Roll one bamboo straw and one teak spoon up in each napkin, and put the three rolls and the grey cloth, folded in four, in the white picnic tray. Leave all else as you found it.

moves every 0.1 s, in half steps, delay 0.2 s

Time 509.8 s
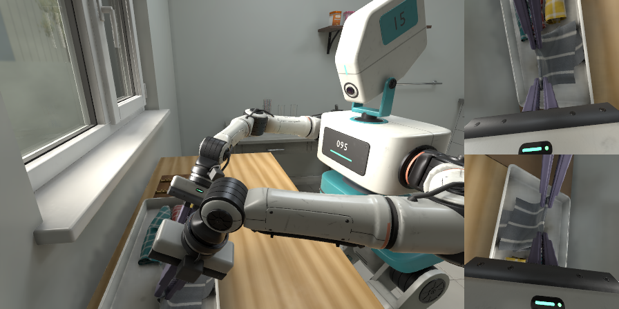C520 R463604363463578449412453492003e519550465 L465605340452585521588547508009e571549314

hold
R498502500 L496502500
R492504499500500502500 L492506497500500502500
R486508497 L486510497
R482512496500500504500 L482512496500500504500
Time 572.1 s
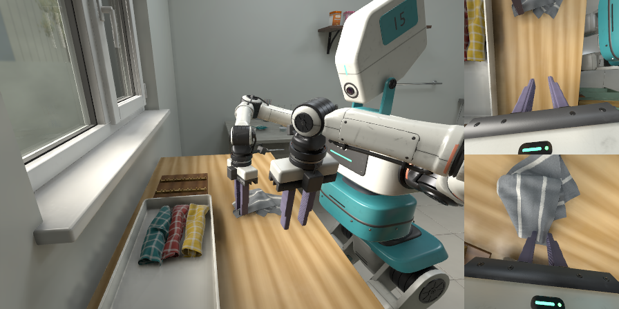C520 R507620433500600500543500410026e518543506 L535590372498598520596497526033e591532308

hold
hold
R500500500500500500496
hold
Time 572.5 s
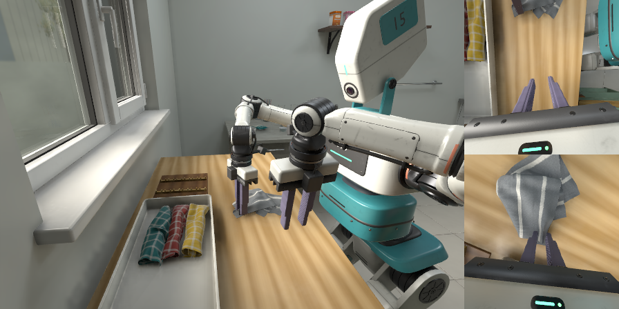C520 R507620432500600500543500410021e518543506 L535590372498598520596497526033e591532308

hold
hold
R500500500500500500496
hold
hold
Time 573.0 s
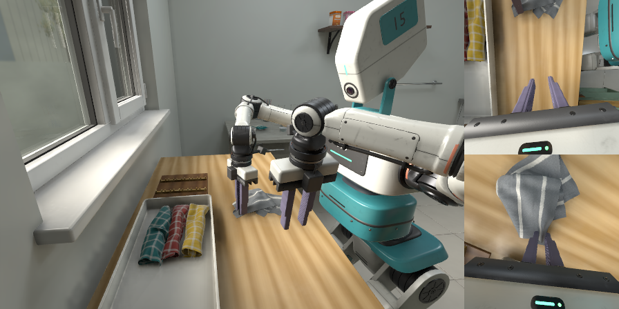C520 R507620432500600500543500410017e518543506 L535590372498598520596497526033e591532308

hold
R500500500500500500497
R500500500500500500497
R500500500500500500497
hold
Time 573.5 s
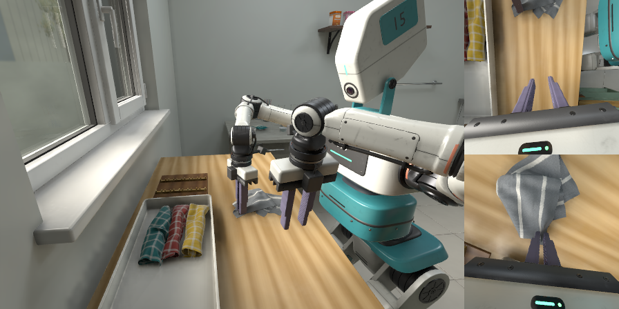C520 R507620432500600500543500410009e518543506 L535590372498598520596497526033e591532308

R500500500500500500506
hold
hold
hold
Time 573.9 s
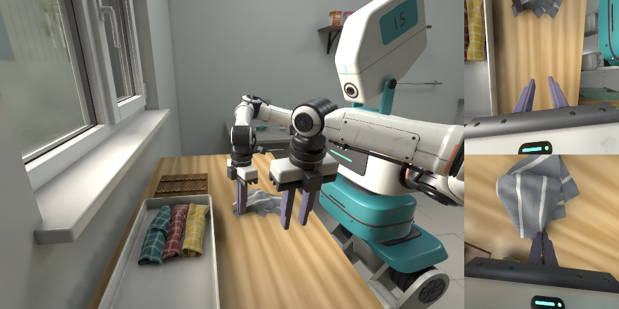C520 R507620432500600500543500410003e518543506 L535590372498598520596497526033e591532308

hold
hold
R500500500500500500497
hold
hold
R500500498500500500505
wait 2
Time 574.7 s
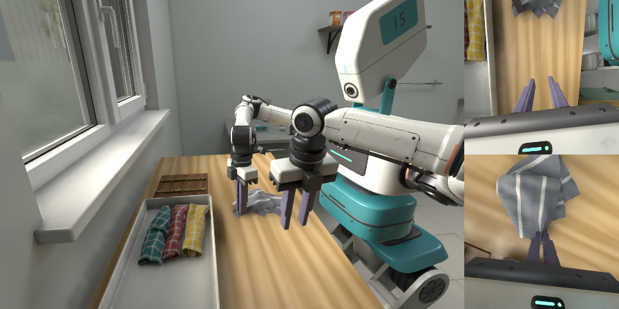C520 R507620432500600500543500410003e518543506 L535590372498598520596497526033e591532308

R500500500500500500497
hold
hold
hold
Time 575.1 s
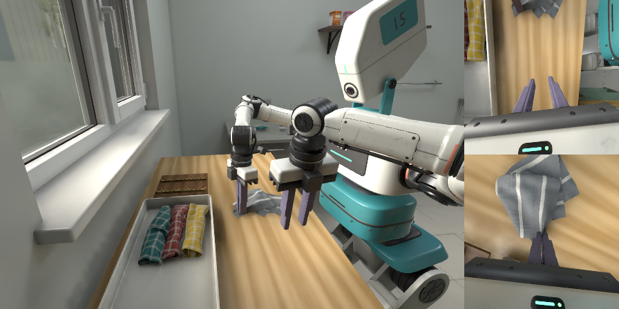C520 R507620432500600500543500410004e518543506 L535590372498598520596497526033e591532308

hold
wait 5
R500494502500502500500 L500500504
R497486506500504500500 L499500508500498500500
R497480508500506500500 L499502510
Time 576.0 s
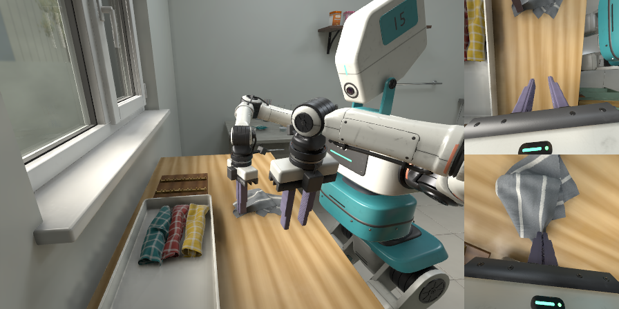C520 R507620432500600500543500410002e518543506 L535590372498598520596497526033e591532308

R495480508500508500500 L497502510500496498500
R495480508500508500500 L497502512
R493478511500510500500 L499502514502496500500
R493478515500514500500 L499500516502494500500
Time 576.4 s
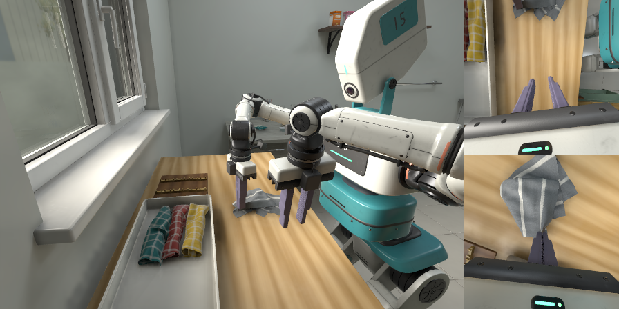C520 R506616434500600500538500408002e519541507 L534590374498598520596496528033e589532309

R490478521500518498500 L499500516
R487478529500524496500 L496502518500496498500
R485476535500528496500e512488525 L496504518500494498500
R486476539500530496500e515486532 L498502520500494498500
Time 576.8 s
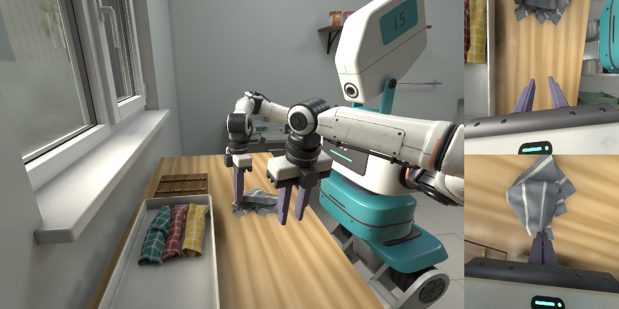C520 R504611438501600500527500404002e520540510 L534590378498598521595495531033e588531310

R484478543500534496500 L498502522500494500500
R484482545500536496500 L495506528500492500500
R484486545501536494500 L495508534500490500500
R486488541502534496500 L494514542498488500500e478480526
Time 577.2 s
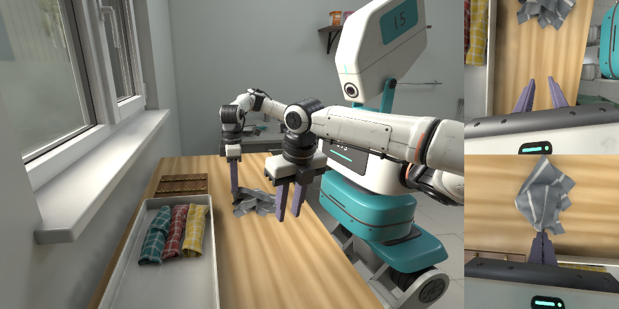C520 R501606447504600499502499400002e523538517 L533591382498598521593494536033e585530312

R486492539502530496500 L491518549498486500500
R489496537500528498500 L493520558498484500500
R489502535500530498500 L490522561498482502500
R491502535500530498500 L490524563498482504500
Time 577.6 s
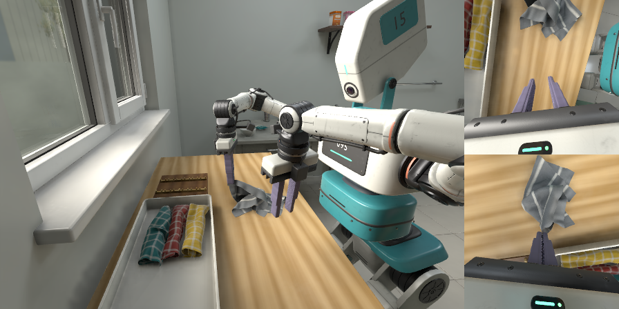C520 R498603456507600498477500403002e526538523 L532594392496598519589494545033e579526318

R491502535498530498500 L492526566498482502500
R491502533498528498500 L492526564498482502500e464480561
R491504531498528496500 L490526561498482504500e470480562
R491502529498526496500 L491522555498484504500e473486556
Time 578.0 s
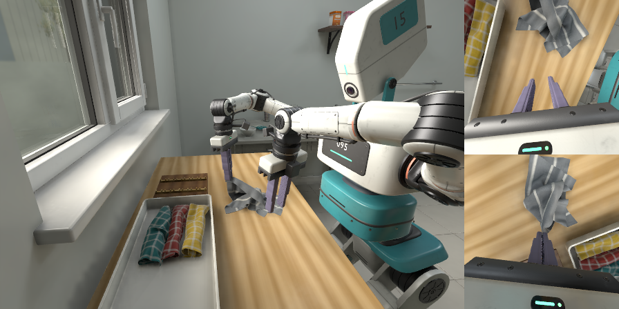C520 R496604464508600496456500410002e529539530 L530600407493598516582497557033e570522329

R493502528498522498500 L491518549500486502500e477490550
R496502522500518498500 L494516540500490502500
R497502516500514498500 L497512530500492502500
L497506516
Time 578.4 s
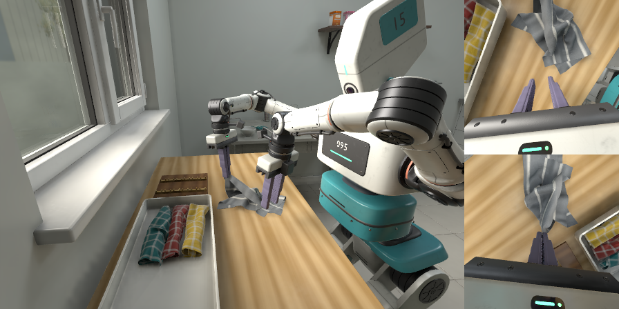C520 R494604470509599493440500420002e532541535 L528605419489599513575499567033e564519342

hold
hold
R500500500
hold
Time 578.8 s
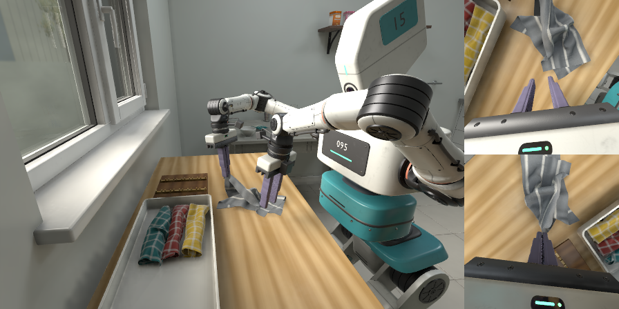C520 R494605471510599492436500423002e533542536 L527606422488599513573500569033e562518346

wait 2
L498508504498498500500
L493516507498496500500
L489522511498496500500
L489524513498494500500
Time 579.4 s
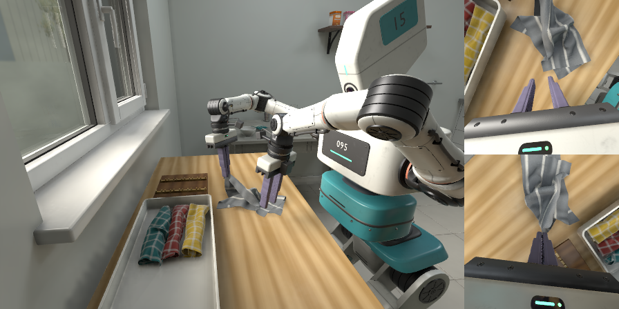C520 R494604471510599492436500423002e533542536 L527607422488599512572500569033e562518347

L489528515496494500500
L487528513496494502500
L487528513498494502500
L489526511498496500500
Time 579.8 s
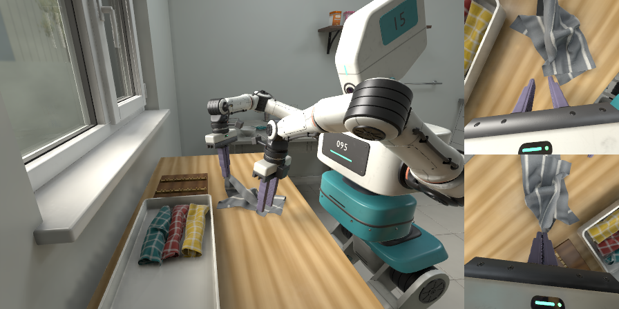C520 R494605471510599492436500423002e533542536 L525612425488599509570501572033e559520353

L493524509498496500500
L495518506
L498514502
L498512500
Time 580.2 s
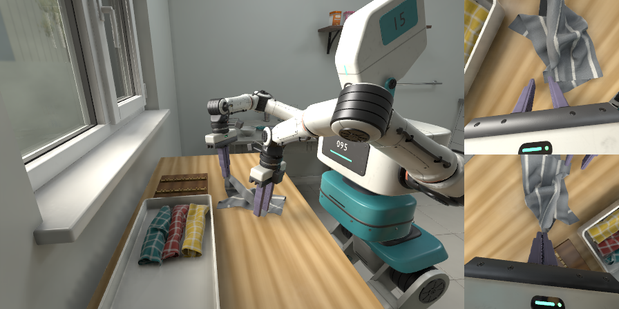C520 R493605471510599492436500423002e533542536 L522618427488599507567503575033e556522358

L500512500
L502510500
L502506500
L500506500
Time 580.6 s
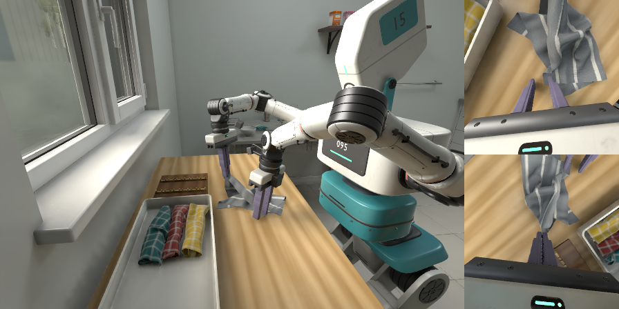C520 R493605471510599492436500423002e533542536 L522621427487599507566503575033e555523359

L500508500
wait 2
L500506496
L501506490
L501506486
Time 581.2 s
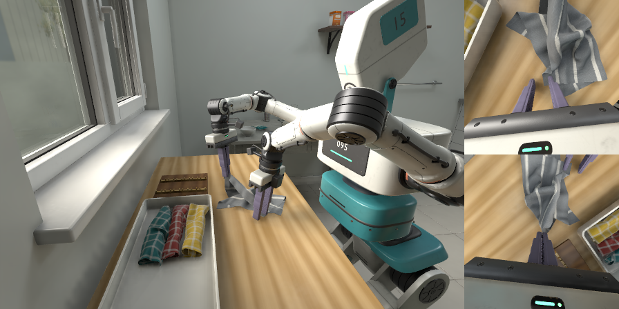C520 R494604471510599492436500423002e533542536 L522621427488599507566503575033e555524358

L502506482
L502508480
L502508480
L502508480
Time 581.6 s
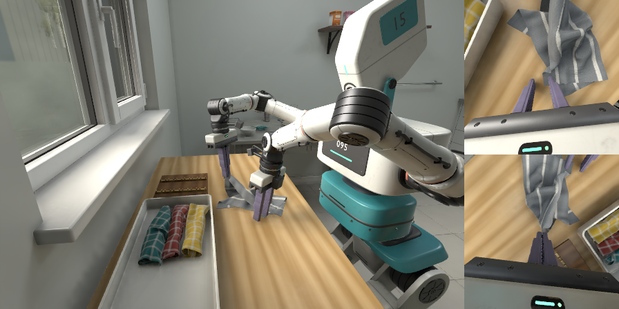C520 R494605471510599492436500423002e533542536 L522621426487599508566502575034e555524356

L502508482
L501508484
L501508486
hold
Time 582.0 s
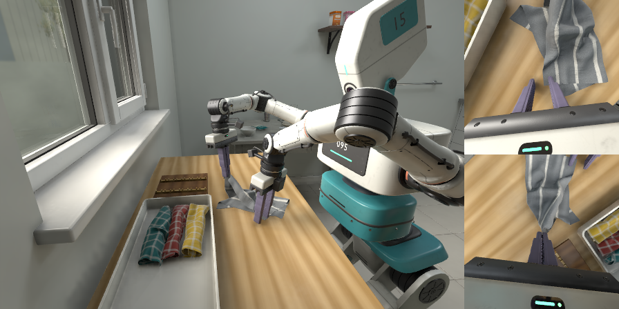C520 R494604471510599492436500423002e533542536 L522621423487599508566502575034e556523353

hold
L503508494
hold
L501506494
L501502494
L500498496
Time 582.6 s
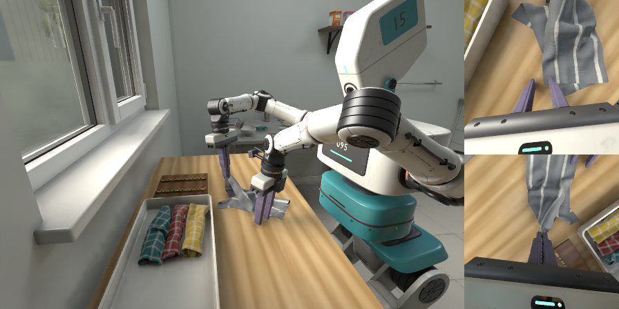C520 R494604471510599492436500423002e533542536 L523621421487599508566502575034e557523352

L500494498500500498500
L502490500
L504494504
L507496509502500498500
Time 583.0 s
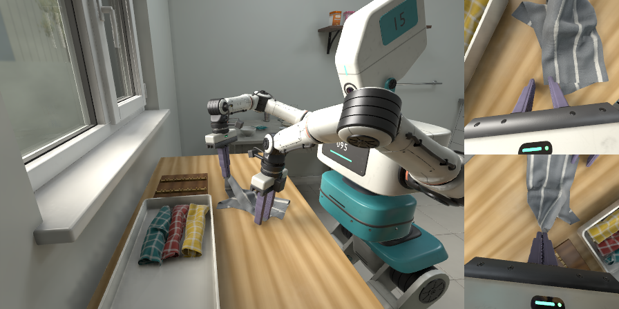C520 R494605471510599492436500423002e533542536 L523620421488599508566502575033e557523352

L513498515
L514500517
L514500517
L511500513
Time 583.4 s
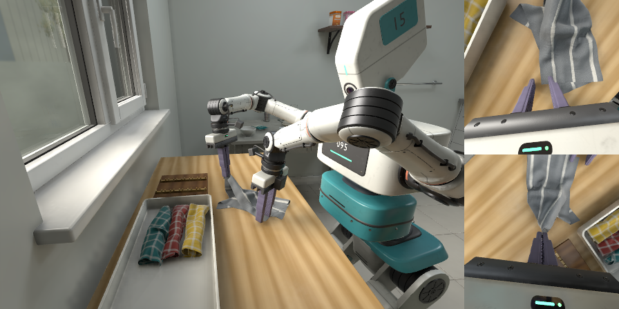C520 R494604471510599492436500423002e533542536 L524619422489599509566501575033e557523352

L505500507
L502500502
hold
hold
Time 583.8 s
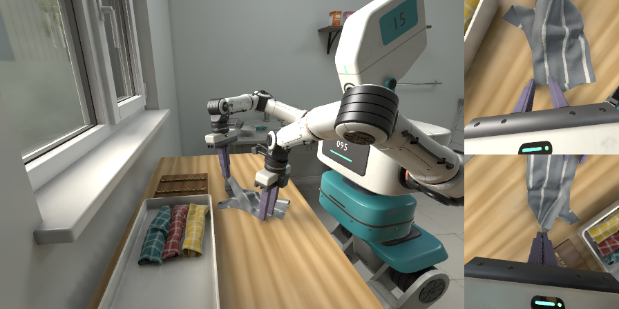C520 R494604471510599492436500423002e533542536 L527619425489599509566501575033e556522354

L500498500
L500496500
L500494500
L500494500
L498494500
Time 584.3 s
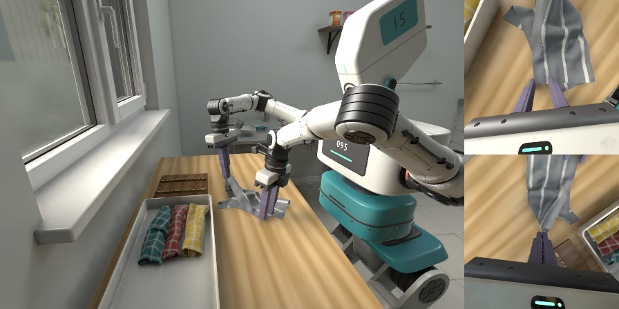C520 R494605471510599492436500423002e533542536 L527619425489599509566501575033e557522354

L500496500500502500500
L502500500500506500500
L504502500500512498503
L504500502500520498500e498504496
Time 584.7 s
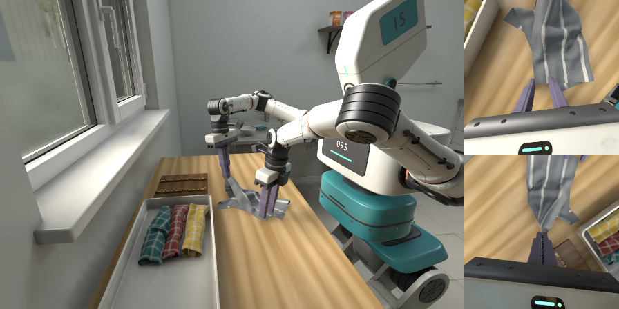C520 R494605471510599492436500423002e533542536 L527618425489599509567500575033e557522354

L506500503500526500505
L508502501500530500500
L510502501500532500500
L508502503500532500500
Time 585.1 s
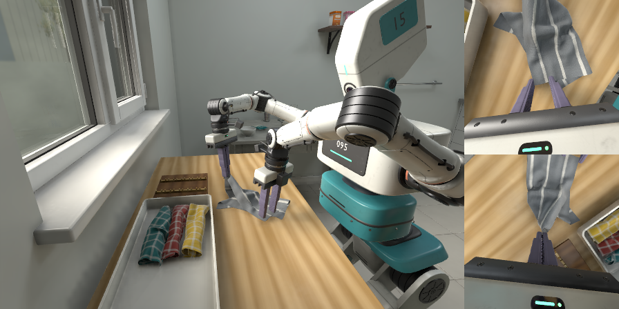C520 R494604471510599492436500423002e533542536 L528618426492599511579500562038e557523353

L508502503500534500504
L508502503500532500500
L508502501500528500500
L508504503500524500500
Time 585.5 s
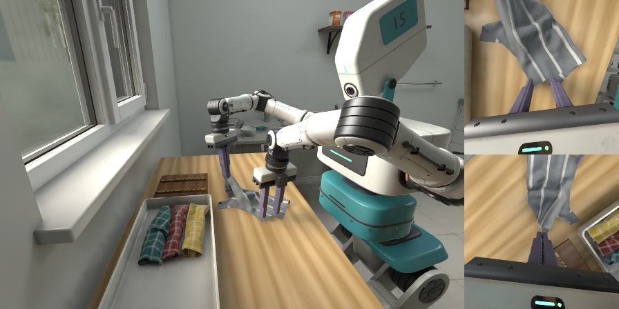C520 R494605471510599492436500423002e533542536 L530618426494599512592500540042e555526351

L506504503500520500500
L504502500500512500500
L502504500500506500500
L500506500
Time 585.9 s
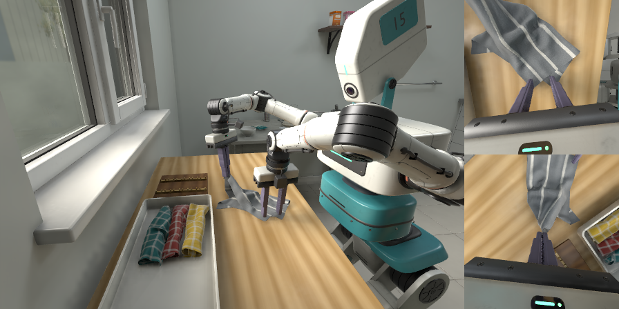C520 R494605471510599492436500423002e533542536 L531619427497599513597500524042e554529350

L500508500
L500510500
L500510500
L500508500
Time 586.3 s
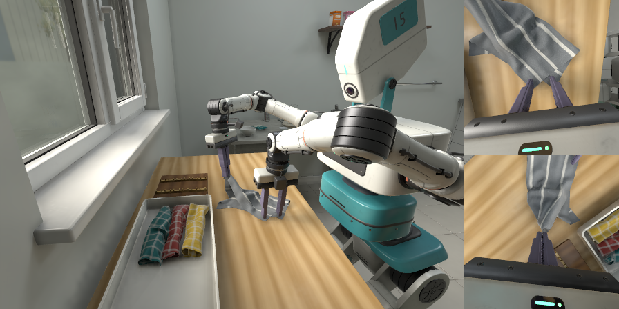C520 R494605471510599492436500423002e533542536 L531620427497599513598500522042e554529349

L500506500
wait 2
L502508500500500500507
L502508500502500500515
L504508500
L506508501500500500522
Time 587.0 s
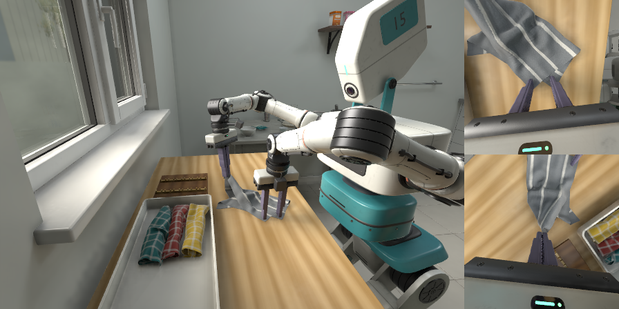C520 R494604471510599492436500423002e533542536 L531621427497599513598500522042e554530350

L508508501
L510508501498500500511
L510508501
L508508501500500500509
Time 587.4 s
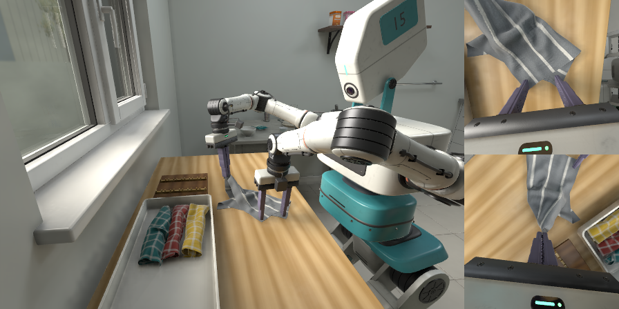C520 R494605471510599492436500423002e533542536 L532621427497599514597500522076e554530349

L508508501
L508508501500500500508
L508508501
L508508501500500500504
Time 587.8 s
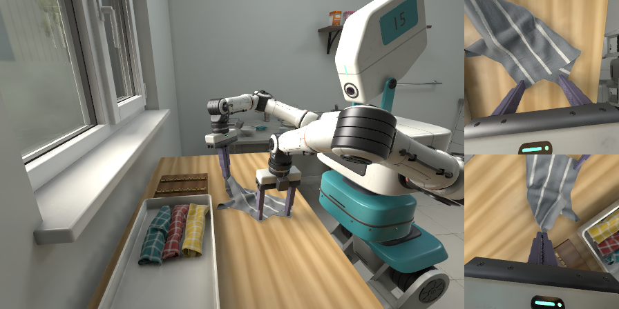C520 R494605471510599492436500423002e533542536 L533621427497599514598500522094e554530349

hold
L506508499
hold
hold
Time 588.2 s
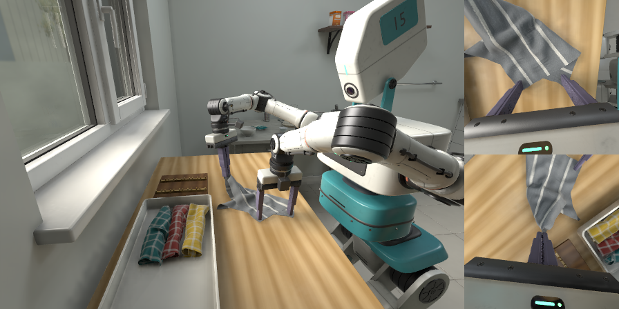C520 R494605471510599492436500423002e533542536 L534621427497599514597500522098e554529349

hold
L502500500
L502494500
L502490500
R500500500 L500488498500500500492
L496492498500494500493
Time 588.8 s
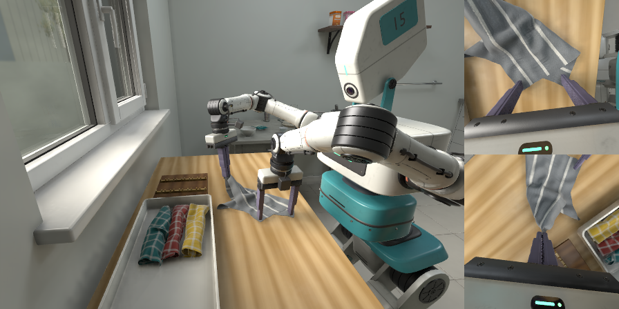C520 R494605471510599492436500423002e533542536 L535621428497599514597500522098e554529349

L488498499500488500477
L482500498500482500500e501490508
L476500496498476500461
L470500493498470500500
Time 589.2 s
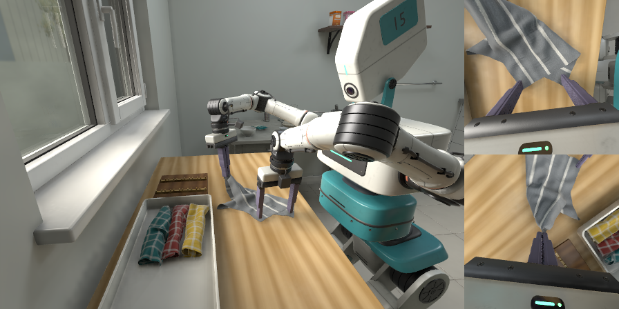C520 R494605471510599492436500423002e533542536 L534619427496599514596500527095e555528349

L470500493500468500480
L472500493502470500500
L474500494500474500494
L480500496500480500500
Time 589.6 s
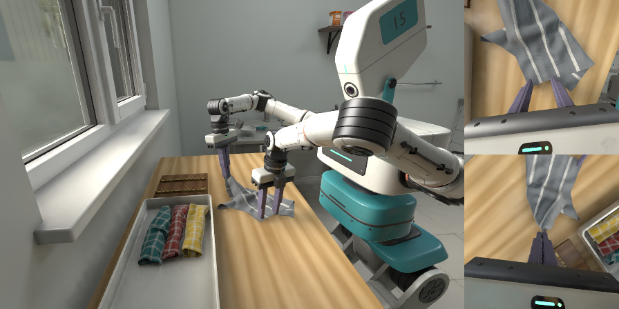C520 R493605471510599492436500423002e533542536 L528619426494599512588500547039e555526351

L488502499500486502500
L494502499
L498504500
L500508500
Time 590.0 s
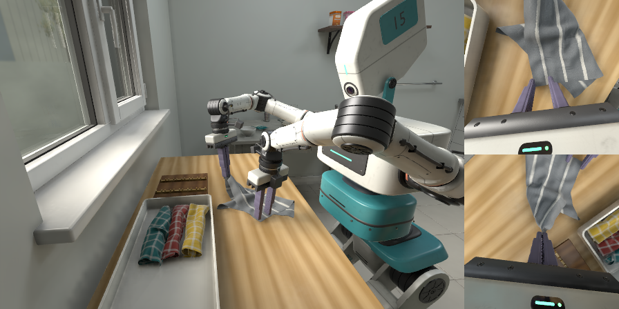C520 R493605471510599492436500423002e533542536 L524619425492599511581500559033e555526352

L500510500
L500508500
L500506500
L500504500
